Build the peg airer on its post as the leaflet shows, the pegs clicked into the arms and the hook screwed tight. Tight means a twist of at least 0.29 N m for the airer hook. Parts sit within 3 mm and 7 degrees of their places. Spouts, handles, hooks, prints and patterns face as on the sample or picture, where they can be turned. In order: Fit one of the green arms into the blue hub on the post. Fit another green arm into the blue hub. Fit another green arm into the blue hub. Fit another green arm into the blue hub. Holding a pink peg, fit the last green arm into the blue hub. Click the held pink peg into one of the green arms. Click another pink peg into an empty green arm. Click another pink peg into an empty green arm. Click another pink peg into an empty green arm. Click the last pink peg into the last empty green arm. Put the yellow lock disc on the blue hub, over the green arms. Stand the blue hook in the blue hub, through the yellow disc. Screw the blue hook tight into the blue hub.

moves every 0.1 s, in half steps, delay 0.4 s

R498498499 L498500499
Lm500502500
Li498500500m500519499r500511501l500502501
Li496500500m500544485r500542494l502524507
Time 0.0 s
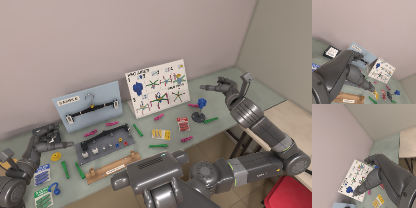C543 R559611400436525572576514563096t515488623i521606624m504606625r487607622l472604602e626650342 L421634353569524569571498430096t515512623i521394624m504394625r487393622l472396602e403693267

Li495500500m502555462r502564467l506554496
Lm502542456r503551448l507561468
Li498500500m502518468r502524456l505539455
L497498498r501504479l501511465
Lm500501494l500499483
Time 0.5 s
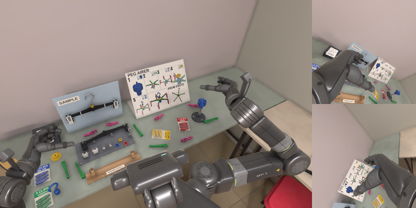C543 R560611400436525572576514563096t515488623i521606624m504606625r487607622l472604602e626650342 L421634353569524569571498430086t515512623i518395624m504427618r487422620l473410608e403693267

Lm500500496r500500498
Rm500498500 Lr500499496l501500497
Ri498500500m500481499r500489501l500498501 Lr500499496
Ri496500500m500456485r500458494l502476507 Lr500500498
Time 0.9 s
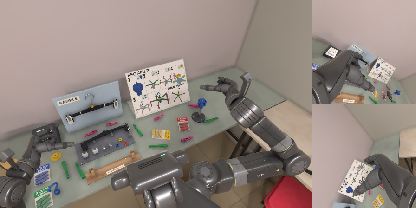C543 R560611400436525572576514563096t515488623i521606624m504606625r487607622l472604602e626650342 L421634353569524569571498430072t515512623i516395624m506456578r490461571l478461564e403693267

Ri495500500m502445462r502437467l506446496 Lr500500499
Rm502458456r503449447l507439468
Ri498500500m502482468r502476456l505461455
Rr501496479l501489465
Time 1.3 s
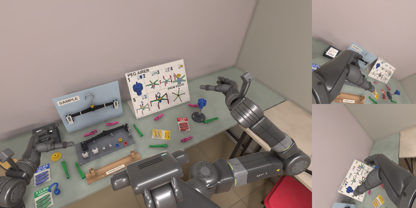C543 R560611400436525572576514563096t515488623i520606624m504594625r487600622l472602603e626650342 L421634353569524569571498430072t515512623i516395624m506456575r490460567l479461560e403693267

Rm500499494l500501483
Rm500500496r500500498
R498494496r500501496l501500497 L499494497
R500484496e504486498 L500484496e501484494
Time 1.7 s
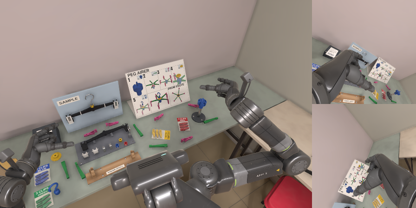C543 R560611400436525572576514563071t515488623i516604624m506544580r490540572l479538570e626650342 L421633353569524569571498430072t515512623i516395624m506456575r490460567l479461560e403693267

R500470496r500500498e507470495 L500468496e504468489
R501456494502500501500r500500499e510454494 L500454496502500501500e508452486
R500448496e509444496 L502448497e509446489
R499442497e508438498 L499444497e508440491
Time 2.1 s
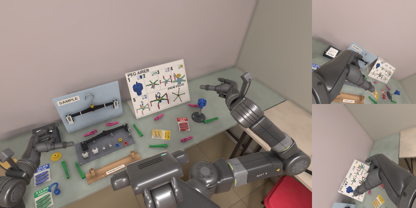C543 R560611400436525572576514563072t515488623i516605624m506544575r490540569l479539560e626650342 L421633353569524569571498430072t515512623i516395624m506456575r490460567l479461560e403693267

R497442501e507436500 L498444499e508440491
R496448500e508442502 L496450500e509446489
R496454500e508446502 L496456500e510450490
R496454500e506446501 L496456500e510450490
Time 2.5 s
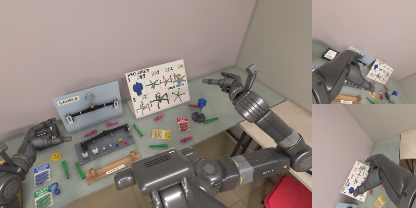C543 R560603399436524573576514563072t515488623i516605624m506544575r490540567l479539560e627642341 L422625352569524569571499430072t515512623i516395624m506456575r490460567l479461560e404685265

R496452500e506446501 L496454500e509450492
R496452500e505446503 L496454500e508450493
R496452500e505446503 L497456501e508450493
R496450500e503444502 L497454501e507448492
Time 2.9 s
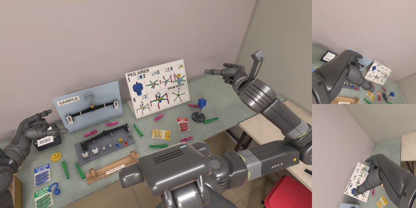C543 R560593399436524573576514563072t515488623i516605624m506544575r490540566l479539560e629630341 L422615352569524569571499430072t515512623i516395624m506456575r490460567l479461560e406674264

R496450500e503444502 L495454501e506450494
R493452500e502446504 L493454500e505450496
R495454501e502450504 L496458500e505454496
R495456501e502452504 L496458500e505454496
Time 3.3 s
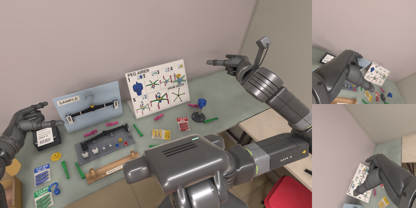C543 R560582400436524573576514563072t515488623i516605624m506544575r490540566l479539560e630619341 L422605352569524569571499430072t515512623i516395624m506456575r490460567l479461560e408664262

R496458500498500499500e502452504 L496460500e506454494
R496464500e502458504 L496466500e507460492
R496474500e502472504 L496480500498500499500e504474493
Le501488498
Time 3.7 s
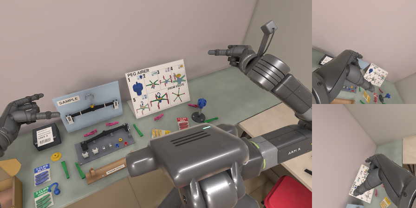C543 R560574400436524573576514563072t515488623i516605624m506544575r490540566l479539560e631609342 L422597352569524569571499430072t515512623i516395624m506456575r490460567l479461560e409654261

hold
R497498498
L498494499
hold
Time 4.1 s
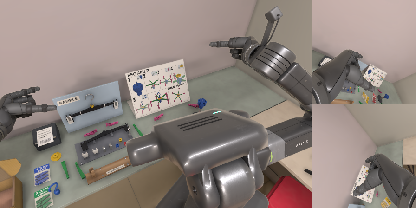C543 R560568400436525572576514563072t515488623i516605624m506544575r490540566l479539560e631601342 L421590353569524569571499430072t515512623i516395624m506456575r490460567l479461560e410646260

hold
R497496501499496497500t500506501i500495501 L497500498498500503500t500494501i500505501
R495496504494490494500t500511501i500489501 L496502495496500511500t500489501i500511501
R491498516492484491500t500511501i500489501 L494512490490498522500t500489501i500511501
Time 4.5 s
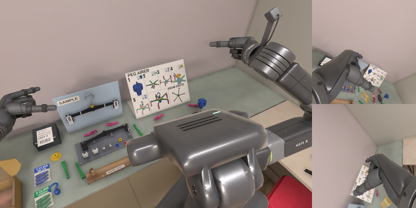C543 R560568400436525572576514563072t515488623i516605624m506544575r490540566l479539560e631601343 L421591353569524569571498430072t515512623i516395624m506456575r490460567l479461560e410646260

R484500528489478487500t500512500i500488500 L492528482485498530500t500488500i500512500
R476504542488472484500t500513500i500487500 L487548471483498534500t500487500i500513500
R468510551488470481500t500513500i500487500 L484564463484498535500t500487500i500513500
R459518555491470479500t500507500i500493500m500500499l500500499 L481578457484498535500t500493500i500507500m500500499r500500499l500500499
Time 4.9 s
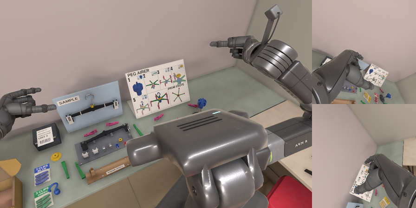C543 R559568400434527570575514565063t515494624i516599625m506544575r490540566l479539560e631601343 L421591352568527568571500430063t515506624i516401625m506456575r490460567l479461560e409645260

R452526558496472479500t501521498i501480498m500500497r500500497l500500498 L479586453484498532500t501479498i501520498m500500497r500500497l500500498
R447534555498472480500t500503500i500498500m500499500r500500499l500500499 L480588451485500530500t500497500i500502500m501500500r500500499l500500499
R442540552499472481500t501512499i501488499m500500499r500500499 L480592451486500529500t500488499i500512499m500500499r500500499
R440546544502470480500t499493501i499508501m500500502r500500501l500500501 L480594451486498529500t499507501i499492501m500500502r500500501l500500501
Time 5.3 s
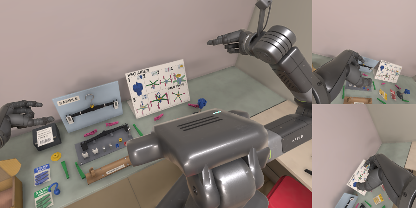C543 R555570409426541553562512578037t515511624i516582625m506544575r490540566l479539560e629602349 L419602346557550565571509430037t515489624i516418625m506456575r490460567l479461560e407644253

R436552539503470479500r500500501 L479596449487498527500
R434556531505472480500m500500501 L479596449487498527500m500500501
R431560523505472480500 L479596449487500527500
R431564515508472479500 L479596449487500527500i500499500
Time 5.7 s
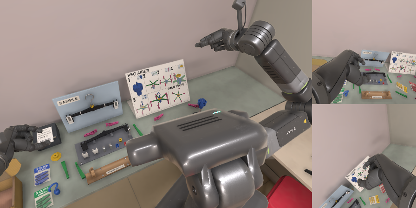C543 R544578419423552538547505588021t516522624i516571625m506543573r490540565l479539559e625603357 L415620337544567559569516430021t515478624i516429625m506456573r490460565l479461559e407650239

R429566510509470480500 L479596449487498527500
R432570502511472481500 L481594450486498529500
R433572496511472481500 L481592452485498530500
R433574491511472481500 L483590453484498532500
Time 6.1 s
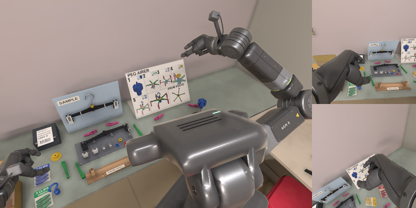C543 R531590424425562524528497596031t515515625i515579626m506544574r490540566l479539559e622604363 L411640327530580553566522429031t515485625i515421625m506456574r490460566l479461559e411656224

R432574486511472481500 L484586456484498532500
R434574482513472482500 L487576462483498534500
R434574478513472482500 L490564469483498534500
R436574475514472483500 L494546478484498532500
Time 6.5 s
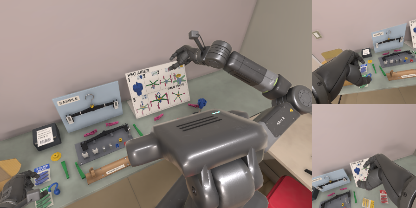C543 R519604424430570515508487599032t515515625i515579626m506544574r490540566l479539559e619605367 L407659317513589545562528427032t515485625i515421625m506456574r490460566l479461559e417658208

R437574468514472483500 L497526489487498527500
R440574468516472481500 L498510496492498518500
R442574464516472481500 L498502499495500509500
R443572462517472482500
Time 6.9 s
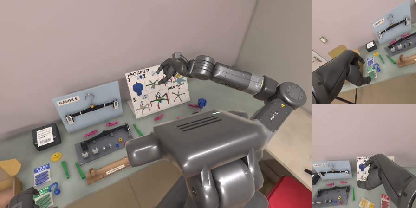C543 R506619420437577508487479597032t515515625i515579626m506544574r490540566l479539559e615606372 L404673309491594534557533424032t515485625i515421625m506456574r490460566l479461559e422659199

R445570459516472484500
R448568458516472484500
R448568458516470484500
R451566458519470483500
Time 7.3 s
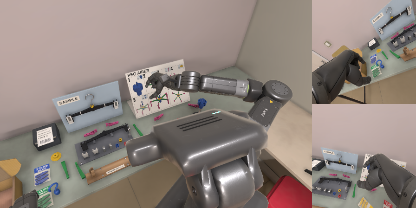C543 R495634413446584506466472590032t515515625i515579626m506544574r490540566l479539559e609609379 L404675308481594528553534423032t515485625i515421625m506456574r490460566l479461559e423661199

R453564457519470483500
R456558456519470483500
R459556455519470483500
R463552460521470484500e459532518
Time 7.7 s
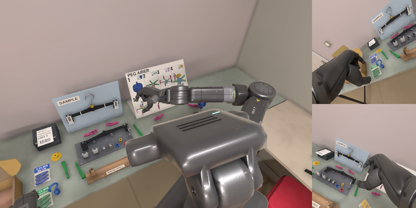C543 R487647406453588506449467579032t515515625i515579626m506544574r490540566l479539559e602615385 L404675308481594528553534423032t515485625i515421625m506456574r490460566l479461559e423661200

R466550459521470484500e462524517
R466550459518472485500e459530515
R465550457514478487500e453536514
R469550459509486492500
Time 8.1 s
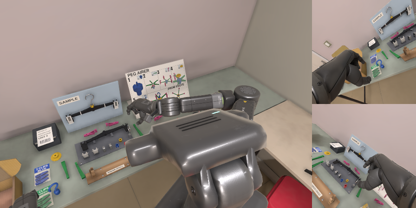C543 R478660396462592509428465560032t515515625i515579626m506544574r490540566l479539559e593623390 L404675308481594528553534423032t515485625i515421625m506456574r490460566l479461559e423661200

R474540464
R485526475
R492512486
R498502496
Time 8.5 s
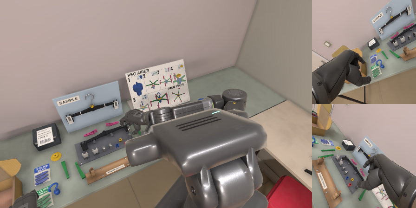C543 R472671388469594514416466542032t515515625i515579626m506544574r490540566l479539559e584630393 L404675308481594528553534423032t515485625i515421625m506456574r490460566l479461559e423660199

hold
hold
hold
hold
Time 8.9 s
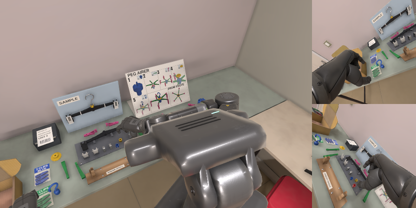C543 R469675384469594515415466541032t515515625i515579626m506544574r490540566l479539559e579635394 L403676308481594528553534423032t515485625i515421625m506456574r490460566l479461559e423660199

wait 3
R505488507t500505500i500497500
R512480519498500499500t500510500i500491500
R521474535498502499500t500512500i500488500
R527474546t501511498i501490498m500500499r500500499l500500499
R528478544498502499500t500501500i500498500m501500500r500501500l501500500
R522482534497502498500t500503499i500496499m500500501
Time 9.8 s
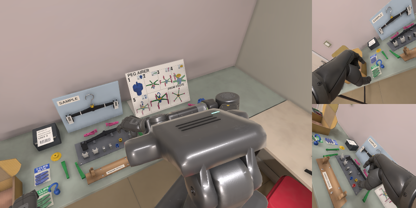C543 R469674385469594515415466541029t515517625i515577626m506544574r490540566l479539559e579635394 L403676308481594528553534423032t515485625i515421625m506456574r490460566l479461559e423660199

R511490520t501517495i502482495m500500498r500500498l500500499
R504494509t500501500i499500500m499500500r500500501l500500501
Rt500506499i500496499r500499500l500500499
Rt499491503i498509503r500500501l500500501
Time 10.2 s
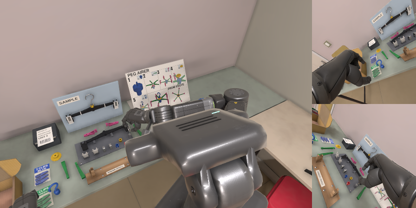C543 R474670393470595514415467542014t515527624i516568625m507543574r490540566l479539559e586629393 L404675308481594528553534423032t515485625i515421625m506456574r490460566l479461559e423660199

Rm500500501
hold
hold
B500498499
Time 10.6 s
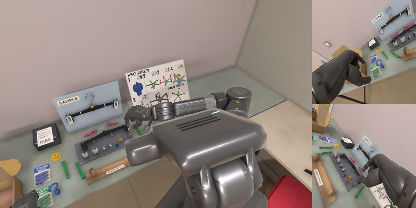C543 R475669395471595513415468543003t515534623i516561624m506543574r490540566l479539559e588627392 L404675308481594528553534423032t515485625i515421625m506456574r490460566l479461559e423660199

Ri500501500 B500492496
B501483491
B502474485
R507502508499500502500 B502466480
